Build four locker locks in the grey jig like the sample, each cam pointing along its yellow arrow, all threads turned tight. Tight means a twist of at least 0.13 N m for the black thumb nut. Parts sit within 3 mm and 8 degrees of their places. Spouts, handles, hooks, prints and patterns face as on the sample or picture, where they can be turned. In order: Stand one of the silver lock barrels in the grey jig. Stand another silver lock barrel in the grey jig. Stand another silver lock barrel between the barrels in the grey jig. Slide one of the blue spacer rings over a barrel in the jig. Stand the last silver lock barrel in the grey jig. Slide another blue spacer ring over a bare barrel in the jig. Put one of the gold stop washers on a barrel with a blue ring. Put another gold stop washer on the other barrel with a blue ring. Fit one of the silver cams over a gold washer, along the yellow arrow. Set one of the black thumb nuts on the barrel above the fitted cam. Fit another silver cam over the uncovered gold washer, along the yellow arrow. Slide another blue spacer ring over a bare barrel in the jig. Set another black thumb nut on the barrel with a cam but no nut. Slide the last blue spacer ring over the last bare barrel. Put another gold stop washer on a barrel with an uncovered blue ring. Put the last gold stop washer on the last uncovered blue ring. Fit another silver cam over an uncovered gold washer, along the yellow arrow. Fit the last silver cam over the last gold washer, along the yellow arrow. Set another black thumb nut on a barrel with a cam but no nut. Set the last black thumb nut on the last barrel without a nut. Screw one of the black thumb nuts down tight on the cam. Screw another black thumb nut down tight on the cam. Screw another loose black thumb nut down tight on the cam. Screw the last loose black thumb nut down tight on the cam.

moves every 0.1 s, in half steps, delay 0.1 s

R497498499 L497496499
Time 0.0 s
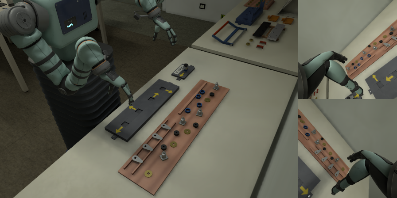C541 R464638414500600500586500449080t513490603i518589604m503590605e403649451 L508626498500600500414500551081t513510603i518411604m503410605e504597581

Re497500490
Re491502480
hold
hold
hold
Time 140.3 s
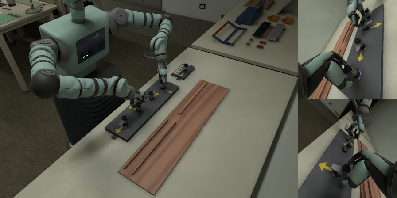C541 R476688456501600502579498561010t515523591i515553592m505538553e408610399 L507688500500600499472501596011t515477590i514445592m505463555e513642596

hold
R498498501 L497498499
Rt499505498i501492496 L497498499
R498498501 L498498501
hold
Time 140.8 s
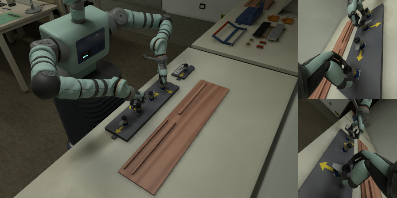C541 R476688456501600502579498561010t514523591i515553592m505538553e408610399 L506688499500600498472501596011t515477590i514445592m505463555e513643596

hold
Rt500503498i501494497 Lt500499500m500500501
Rt500501499i500498499 Lt500499500i500501500
Rt500499500i500501500 Lt500501500i500499500m500500499
Rt500498500i500501500 Lm500500499
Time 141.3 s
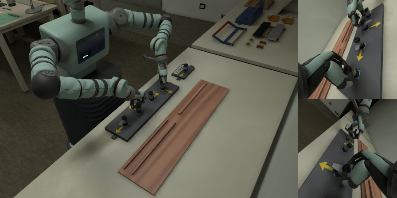C541 R476688456501600502579498561010t514523590i514554592m505538553e408610399 L507689499500600498472501596011t515478591i514444592m505463556e513643596

Rt500498500i500501500 Lt500502500i500498500
Rt500497500i500502500 Lt500503500i500498500
Rt499494500i499507499m500500501 Lt499505500i499494499m500500501
Rm500499504 Lt499503500i499496499m500501504
Rt500498500m500500505 Lm500500505
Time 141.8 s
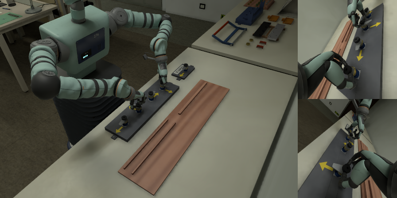C541 R476688456501600502579498561020t513517591i514561591m505538554e408610399 L507688499500600498472501596019t514482591i514439592m505463556e513643596

Ri500501500m500500505 Lm500500505
Rm500500505 Lm500500504
R497494502m500499504 L498492501
R497486502 L498486501
R498478501 L497478499
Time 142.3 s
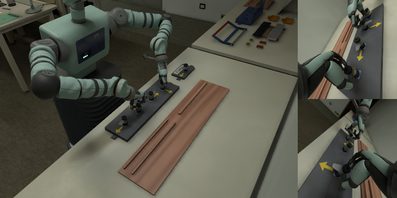C541 R476687456501600502579498561019t514517591i514562591m505537561e408610399 L507687500500600498472501596019t514483591i514438592m505464562e513642596

R498472501m500500501 L497472499
R497474502 L498474501
R497480502e503480505 L498478501
R498488501e501488502 L498486501
hold
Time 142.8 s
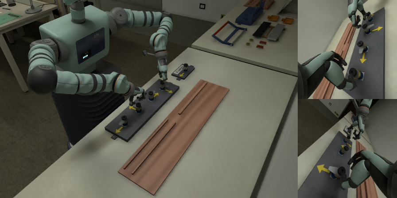C541 R476682456501600502579498561019t514517591i514562591m505537562e407605400 L507682500500600498472501596019t514483591i514438592m505464562e514639596

hold
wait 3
Lt500502503i500497504m500500504
Lt501509510i501489511m499496519
Lt500519513i503479513m498476537
Lt501524509i504477507m499456537
